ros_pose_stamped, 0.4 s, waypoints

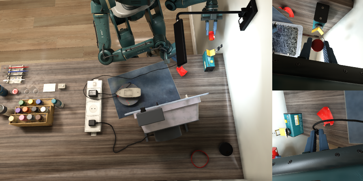R 449 36 868, 35 44 -83, -15 -85 -51, 9. L 409 275 912, 73 -36 -57, 44 90 0, 30. Base. Camera 894 -375 2039, -32 8 -94, 45 89 -7
right_pose: {position: {x: 0.4489, y: 0.0362, z: 0.8678}, orientation: {x: -0.948, y: 0.119, z: -0.154, w: 0.250}}
right_gripper: {position: 0.0088}
left_pose: {position: {x: 0.4085, y: 0.2750, z: 0.9122}, orientation: {x: 0.202, y: 0.864, z: -0.104, w: 0.449}}
left_gripper: {position: 0.0295}
base: {forward: 0.0000, left: 0.0000, turn_left: 0.000}

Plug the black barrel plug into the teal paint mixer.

right_pose: {position: {x: 0.4982, y: 0.1202, z: 0.8802}, orientation: {x: -0.931, y: -0.135, z: -0.296, w: 0.167}}
right_gripper: {position: 0.0000}
left_pose: {position: {x: 0.4085, y: 0.2750, z: 0.9123}, orientation: {x: 0.202, y: 0.864, z: -0.104, w: 0.450}}
left_gripper: {position: 0.0248}
